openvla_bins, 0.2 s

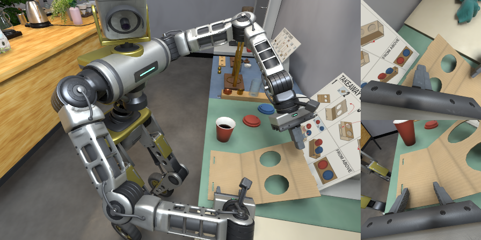R 164 241 651, 14 -4 99, 99 10 -13, 62. L 378 79 616, 39 91 16, -92 39 -2, 0. Base. Camera 612, 0 -78 -62

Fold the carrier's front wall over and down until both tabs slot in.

128 128 128 128 128 128 144 142 128 129 142 165 153 1 128 128 128
